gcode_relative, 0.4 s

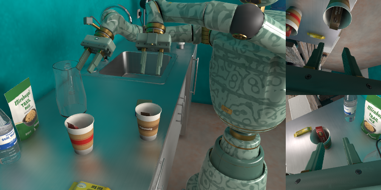R 713 -156 238, 69 41 -60, 51 -86 1, 40. L 536 -22 238, 39 44 -81, -75 66 1, 40. Camera 907 593 526, -43 -77 -46, -87 49 0

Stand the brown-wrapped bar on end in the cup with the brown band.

M2
